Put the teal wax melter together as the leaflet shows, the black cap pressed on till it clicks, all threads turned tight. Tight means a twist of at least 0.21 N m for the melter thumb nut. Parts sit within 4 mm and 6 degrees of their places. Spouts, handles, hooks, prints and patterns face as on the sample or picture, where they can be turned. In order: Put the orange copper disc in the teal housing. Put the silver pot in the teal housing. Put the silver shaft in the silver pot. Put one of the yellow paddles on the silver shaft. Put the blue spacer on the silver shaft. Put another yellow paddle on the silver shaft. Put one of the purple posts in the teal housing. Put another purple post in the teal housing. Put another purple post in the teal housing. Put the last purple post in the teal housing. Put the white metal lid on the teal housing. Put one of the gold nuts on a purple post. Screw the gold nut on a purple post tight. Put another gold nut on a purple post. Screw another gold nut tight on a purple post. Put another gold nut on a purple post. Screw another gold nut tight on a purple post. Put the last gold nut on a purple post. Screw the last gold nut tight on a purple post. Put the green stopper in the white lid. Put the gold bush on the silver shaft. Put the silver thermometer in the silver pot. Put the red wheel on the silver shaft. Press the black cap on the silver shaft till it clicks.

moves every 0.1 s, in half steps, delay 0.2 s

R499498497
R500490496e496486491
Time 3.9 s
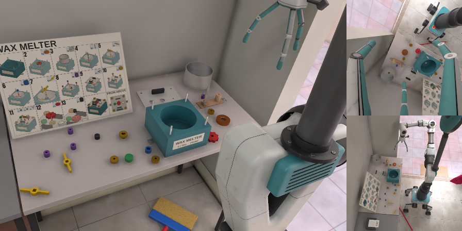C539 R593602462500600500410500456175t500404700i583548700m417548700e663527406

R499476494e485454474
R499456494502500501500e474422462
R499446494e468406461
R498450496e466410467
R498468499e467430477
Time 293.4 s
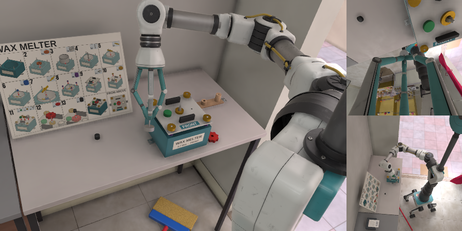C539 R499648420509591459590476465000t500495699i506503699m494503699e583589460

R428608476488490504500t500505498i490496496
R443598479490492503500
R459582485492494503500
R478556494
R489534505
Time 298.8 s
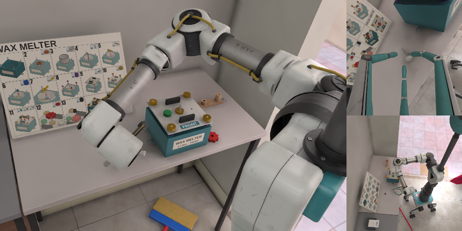C539 R482674411492570571536568436045t500471699i525514700m475515700e524582432

R504518475540516528500e429518391
R504522478538514529500e445546404
R503528480534512527500e461562422
R501530484529508523500e471560432
R502522489521504515500e481544450
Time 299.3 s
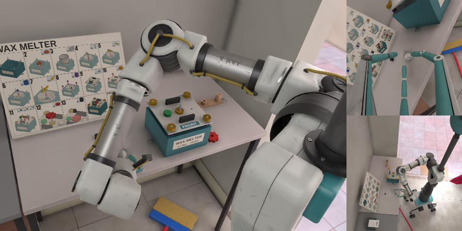C539 R483677407490546588514589456045t500471699i525514700m475515700e507582409

R501512494511502509500
R500502497
hold
hold
R504500509499488498500
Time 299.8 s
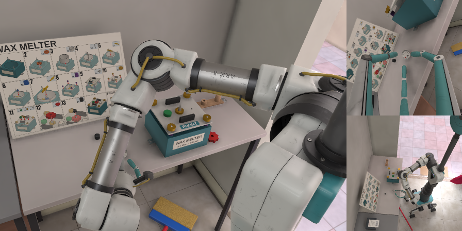C539 R483679406489534593504594466045t500471699i525514700m475515700e503591399

R508504524499476498500
R510508535499468498500e514486537
R505510538500468500500e521496546
R499510540500478500500e522502544
R494510536t500502500i497498500m503498500
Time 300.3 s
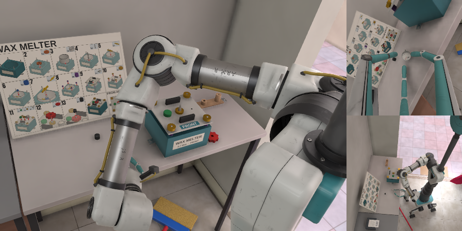C539 R483680409479535591508594466045t500471699i525514700m475515700e504589402

R495510524t500505500i495497500m505497500
R497506512i495497500
R500504503t500505500i495497500m505497500
R499502498t500505500i495497500m505497500
Rt500505500i498500499m501500499
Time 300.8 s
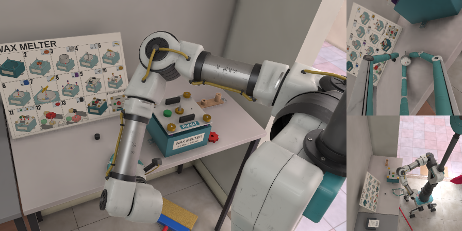C539 R482683416470535589511594467035t500476699i521511700m479512700e507589408

Rt500505500m500501499
R500500497t500504500i501501500
Rt500504500
Rt500504500
Rt500504500
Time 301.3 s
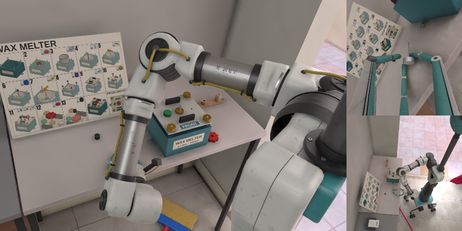C539 R482683416470535589511594467026t500484699i518510699m481510699e507589408

Rt500504500
Rt500504500
Rt500504500
Rt500504500
Rt500504500
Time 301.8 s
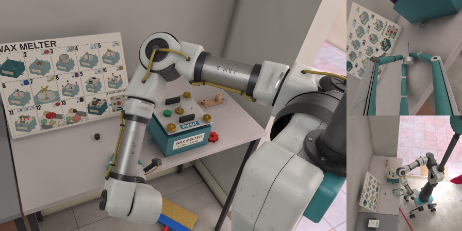C539 R482683416471535589511594467021t500490699i518510700m481509699e507589408

Rt500504500
Rt500501499i498499499m501501500
Rt500505498i491496497m508497498
Rt500510496i485492495m514493496
Rt500512495i484491494m516492494
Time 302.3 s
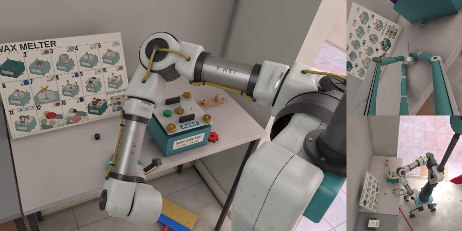C539 R482683416470535589511594467017t500495699i517509699m481509699e507589408

Rt500509496i488493496m512494496
Rt500508497m509495497
Rt500496503i503501503m496502504
R500498497500492500500i502500503m498501503
R500496497500484500500i500500502m500500502
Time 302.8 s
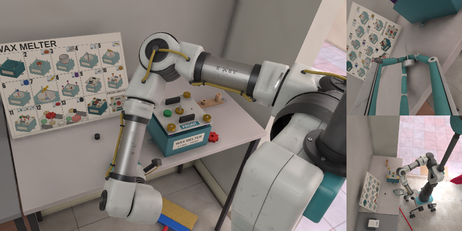C539 R482684416470535589511594467001t500502696i508505697m492505696e507589408

R500496497500474500500i497498501m503499501
R502496496500468500500t500493500i498499500e503486508
R502498496500466500500t500488500i503502500m497502500
R502498496500468500500t500484501i509505500m492505500e511492522
R502496499500476500500t500483501i513508500m487507500e515500524
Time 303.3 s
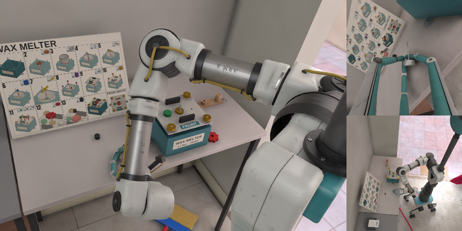C539 R481683415458535584516594469004t500494699i508505700m491505700e507587409

Rt500483500i515509500m485508500e517508527
R500496497t500488500i511506500m489507500
R500496497i509506500m492506500
Rt500498500i506505500m494505500
R500496497i505505500m495505500
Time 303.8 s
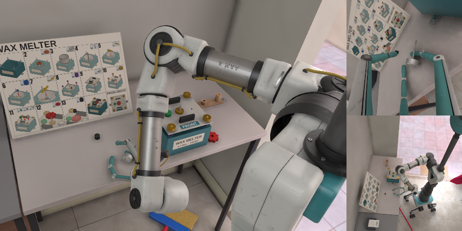C539 R480683415447535577520594471046t500469700i526513700m475513699e509587413

Rm496505500
Ri503504500
R500498497i501504500m498504500
R500496497
Rm499504500
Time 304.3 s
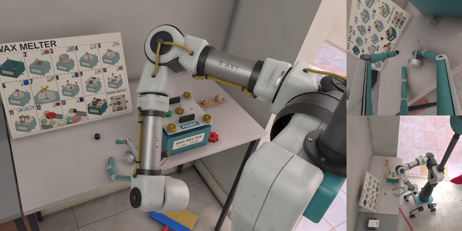C539 R480682415447535577520594471054t500468700i530516699m470516699e509586413

hold
Ri500502501m500503501
Ri499502501m501502501
hold
Rm501502500
Ri498501500m502502500
R499502498
R502502499500504500500i498501499m502501500
R503500498493516497500i498501499
R508498497489530495500
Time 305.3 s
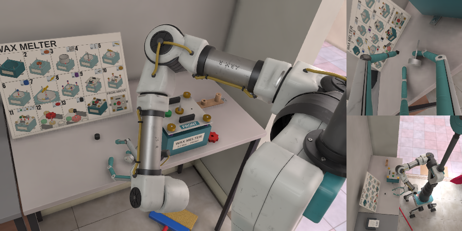C539 R480682414447535577520594471053t500468700i529517700m471517700e509586413

R510496497485540493500m502502500
R512496496485544493500
R512498499488546494500i501502501
R510498497492546496500
R510498500495546496500
